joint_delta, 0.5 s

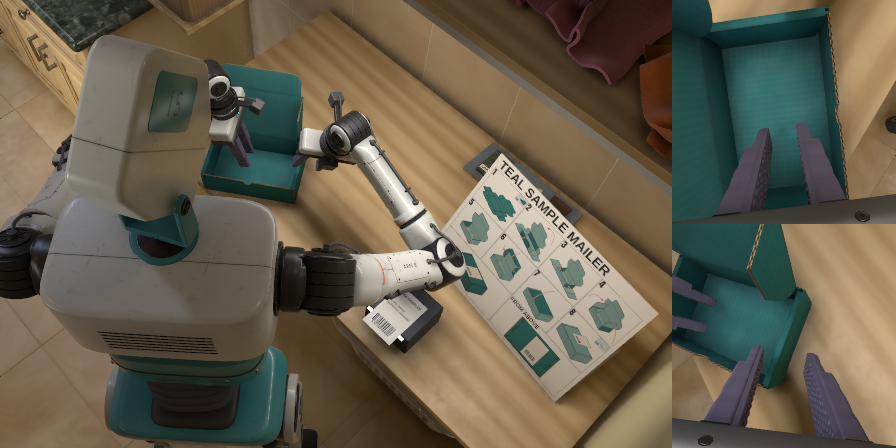R joints 31 43 -30 116 60 -88 41, 476 -176 117, 30 35 -89, 10 -94 -34, 43. L joints 63 5 -62 70 61 -94 -41, 512 -30 80, -1 -18 -98, -99 11 -1, 27. Torso joints 395. Base. Camera -417 -262 1430, 49 1 -87, 6 -100 2

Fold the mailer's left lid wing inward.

R568473427470531443343511 L459617558624530494655473 B500500500
